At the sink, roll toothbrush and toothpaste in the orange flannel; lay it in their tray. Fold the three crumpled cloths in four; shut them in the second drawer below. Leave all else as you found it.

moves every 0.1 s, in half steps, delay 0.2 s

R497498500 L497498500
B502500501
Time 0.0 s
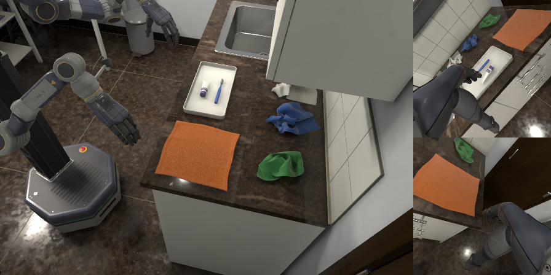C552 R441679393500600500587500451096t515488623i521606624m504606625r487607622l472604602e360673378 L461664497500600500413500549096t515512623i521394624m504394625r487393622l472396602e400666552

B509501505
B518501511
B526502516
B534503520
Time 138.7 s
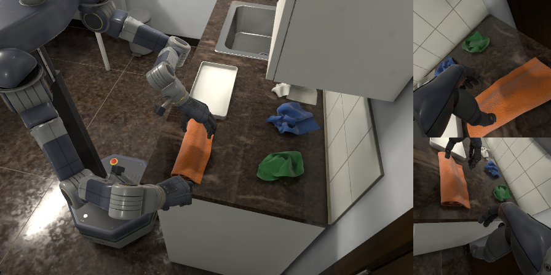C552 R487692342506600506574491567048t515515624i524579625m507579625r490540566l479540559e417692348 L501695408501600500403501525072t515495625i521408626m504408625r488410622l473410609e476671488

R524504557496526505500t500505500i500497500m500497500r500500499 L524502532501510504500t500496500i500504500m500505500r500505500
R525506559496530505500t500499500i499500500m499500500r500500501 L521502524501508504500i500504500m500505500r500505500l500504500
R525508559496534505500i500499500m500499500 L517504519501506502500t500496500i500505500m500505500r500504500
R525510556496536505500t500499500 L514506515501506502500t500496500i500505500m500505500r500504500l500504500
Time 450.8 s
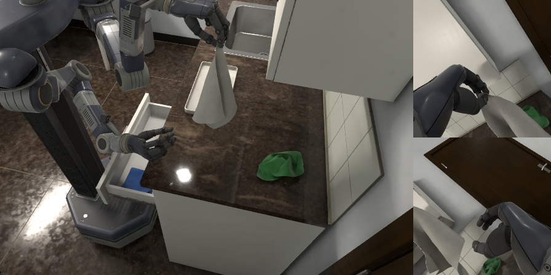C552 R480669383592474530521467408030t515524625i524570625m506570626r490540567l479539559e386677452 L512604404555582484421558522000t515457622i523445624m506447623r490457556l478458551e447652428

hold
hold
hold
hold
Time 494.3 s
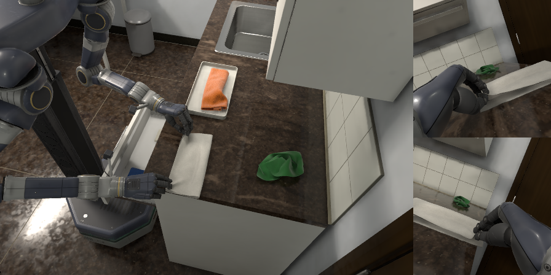C552 R478709362568568526573433484000t516542626i525551626m505548626r490543556l478542551e357664325 L489709417552569449427567515000t516456622i523446624m506448623r490457556l478458551e382707493

hold
hold
R495496504t501520493i496490496m500492496r500500501l500500501 L497496502t501492497i499505498r500500501
R492496503t500512495i497494497m501496497r500499502l501498502 L492494503t500499500i500500499m500499500r500502503l500501501
R490494503t500496498i499506499m501509499r500498505l501499504 L491494504t500507502i501496501m501494502r500501505l501501504
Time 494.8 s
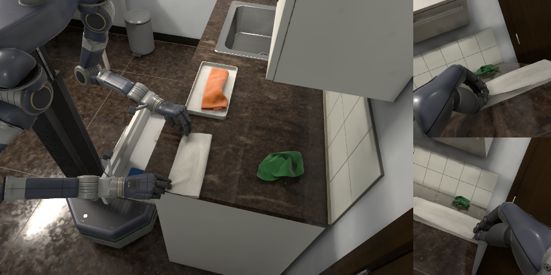C552 R477710362568568526573433484000t516542626i525551626m505548626r490543556l478542551e358664325 L489710417552569449427567515000t516456622i523446624m506448623r490457556l478458551e381706493

R487492503t499500499i499501500m501504500r500498508l500498504 L489494506t499511502i501493501m501491502r500502505l501502505
R484492505t499491499i499508499m500512500l500499503 L486494505t499513502i501493501m501491501r500501504l500501504
R482492506t499495500i499504500m500506500r500499505 L485494507t500507501m500495500r500500502
R481492505t500489500i500510500m500510500r500500502l500500502e490480497 L483492508t500505500i500496500m500496500r500500502l500500502
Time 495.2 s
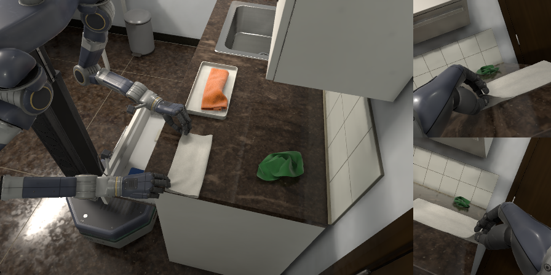C552 R476709363568568526573433484000t516541624i524554625m506553625r490541561l478540555e356662325 L488709418552568449427567515005t515462623i524442625m506442625r490459561l479459555e380706493

R481492505t500497500i500503500m500502500e498472491 L482492506t500504500i500496500m500496500r500500502
R484492505t500493500i500507500m500506500r500500501e503474490 L484494505r500500502l500500502
R490494503t500497500i500503500m500503500l501500502e506478491 L485492507t500503500i500498500r500500502l500500501
R493496498497496500500t500495500i500505500m500504500 L489488508501502502500
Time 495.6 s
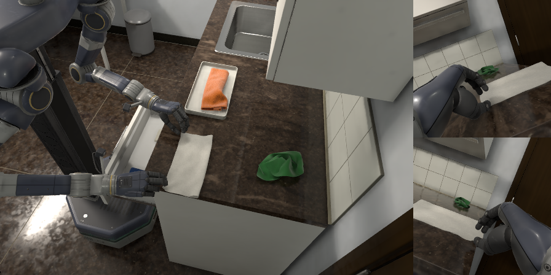C552 R472707363568568526573433484015t515532625i524562625m506562625r490540566l478540557e354658325 L484707419552569449427567515020t515471624i524436625m507435625r490459564l478460558e376704493

R496494495497494500500m500503500 L491484512502504503500i500499500m500499500r500501501l501501501
R497494490497490500500l500499501 L493478518505508506500
R498496484496486498500i500501500 L495472524508510507500t500501500i500498500m500498500
R499496483493480498500t500499500i500501500 L497468525509514508500
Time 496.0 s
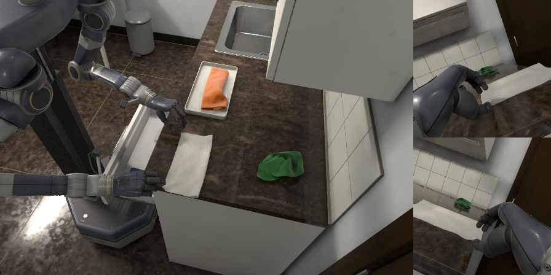C552 R470706363568568527573433487024t515527625i524566625m506566625r490540566l479540559e356653322 L482705420551570449427566517025t515473624i524434625m507433625r490459566l478460559e375703496

R498494481493476498500i500501500m500501500 L499466528511516512500t500502500
R497494480492474496500t500499500 L501464527511518512500
R499496478492474496500t500499500i500501500m500501500e544454489 L501466527513518510500i500499500m500499500
R498496481492474496500t500499500e535470493 L502468529512518509500
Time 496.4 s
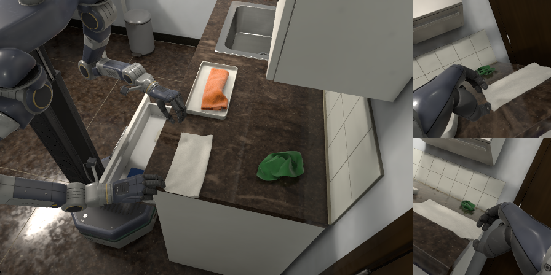C552 R470705358565569533573432500026t515526624i524568625m506568625r490540566l478539560e365639317 L481699425541576450425559529027t515474624i524432625m507432625r490460566l479461559e384706503

R498494484492474496500t500498500i500501500m500501500e525480496 L502472529510518507500
R499496488495474496500t500499500e525492496 L505476529510518507500
R500498493496476495500t500499500i500501500m500501500e518504497 L509480528512518506500t500501500
R503500498496478495500e518512497 L513480530512520503500
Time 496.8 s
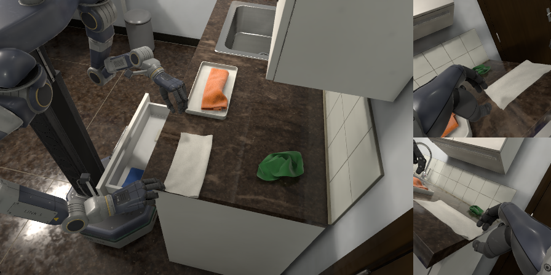C552 R469704354559569542569430519028t515525624i524569625m506569625r490540566l478539560e373631315 L481692431529583452426551544029t515475624i524431625m507431625r490460566l479461559e394710498

R506502498498478494500t500499500e518520497 L517482532512522503500
R509502498498476494500e525524496 L520480533515522503500
R512504499500476493500i500501500m500501500e525528496 L521480534517524502500i500499500m500499500
R513506497500476493500e533534497 L524480535517524502500
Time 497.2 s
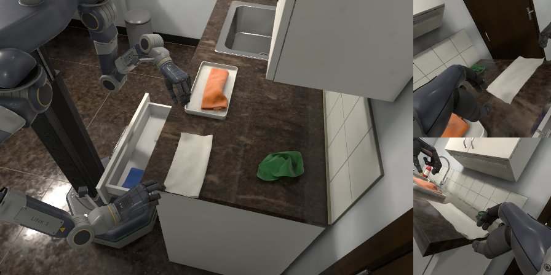C552 R470705353554569549563429531030t515524624i524570625m506570625r490540566l478539560e378633314 L483688437520587456432545558030t514476624i524431625m507431625r490460566l479461559e409712491

R516508498501476494500t500499500e534538499 L525482536517524502500
R518508497502474493500e537542502 L527480535516526501500
R518508497501474492500e544546504 L527482535516526501500t501501500
R519508498501476492500e543546507 L525484533516524501500
